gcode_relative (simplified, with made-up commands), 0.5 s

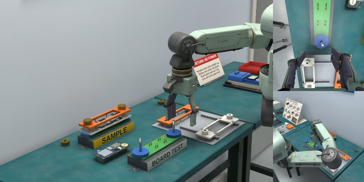R 554 25 91, 2 -1 -100, 100 6 2, 76. Base. Camera -220 976 616, 68 -66 -33, -71 -71 -4

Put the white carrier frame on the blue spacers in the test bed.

G91 G1 X-33.1 Y-121.3 Z13.0 A-0.9 B-2.4 C0.0 S81.3
